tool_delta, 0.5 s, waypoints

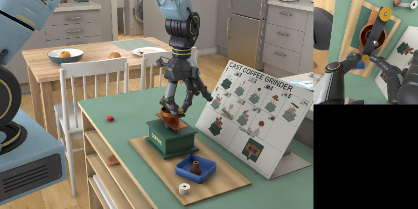R 79 478 1092, 0 100 0, 70 0 71, 21, tips 0 -24 176, 30 125 157, 0 20 178, -30 121 161. Camera 1445, 0 39 92, 100 0 0

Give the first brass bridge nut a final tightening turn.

R500500500501500501481t500531486i500486511m500457475r500489509
